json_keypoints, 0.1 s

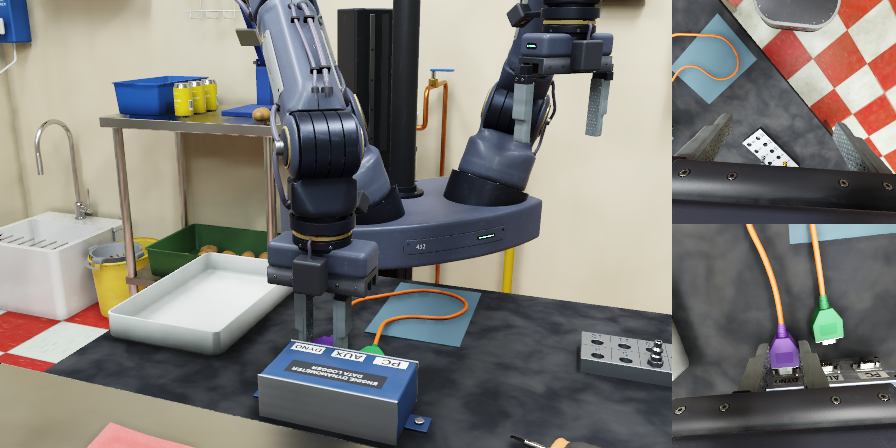R 493 -401 31, -1 0 -100, 71 70 -1, 30. L 443 -42 239, 0 0 -100, 0 100 0, 110. Camera 1095 -656 370, -87 39 -29, 41 91 0
{"right": {"points": [494.4, -400.4, 151.2, 475.6, -418.1, 31.4, 511.0, -383.0, 31.1]}, "left": {"points": [443.6, -42.3, 359.2, 443.4, 22.9, 239.3, 443.5, -107.1, 239.1]}}

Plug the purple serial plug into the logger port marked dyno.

{"right": {"points": [496.8, -403.1, 152.4, 491.1, -412.1, 32.4, 505.5, -397.7, 32.4]}, "left": {"points": [444.1, -42.5, 359.1, 443.9, 22.6, 239.1, 444.0, -107.4, 239.0]}}
